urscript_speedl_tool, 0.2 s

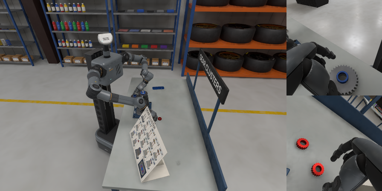R 69 963 980, 1 100 0, 96 -1 -28, 33, tips 17 13 123, 27 80 125, 6 44 75, -13 40 67. L -69 961 1416, -36 90 23, 47 -4 88, 68, tips 17 11 122, 29 -103 124, 6 -43 75, -13 -40 67. Base. Camera 1881, 0 58 81, 100 0 0

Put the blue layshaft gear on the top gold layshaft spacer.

speedl(in_tool([0.032, 0.031, 0.061, 0.00, 0.00, 0.00]), a=5) # right
rq_move(167) # right
set_thumb([0.000, 0.000, 0.000]) # right
set_index([0.000, 0.000, 0.000]) # right
set_middle([0.000, 0.000, 0.000]) # right
set_ring([0.000, 0.000, 0.000]) # right
speedl(in_tool([-0.005, -0.035, 0.074, 0.00, 0.00, 0.00]), a=5) # left
rq_move(74) # left
set_thumb([0.000, 0.000, 0.000]) # left
set_index([0.000, 0.000, 0.000]) # left
set_middle([0.000, 0.000, 0.000]) # left
set_ring([0.000, 0.000, 0.000]) # left
set_base([0.000, 0.000, 0.00])
